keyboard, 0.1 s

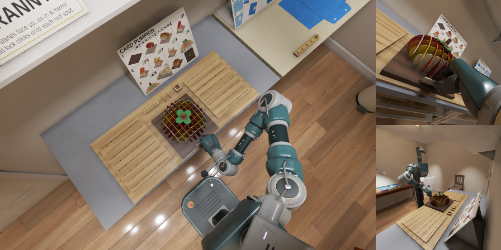R 86 1015 210, -18 91 37, -47 -41 78, 0, tips 15 39 125, 17 51 125, 7 44 65, -10 42 58, -22 41 53. Base. Camera 1082, 1 96 28, 100 -1 0

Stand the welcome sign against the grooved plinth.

> a2 q1
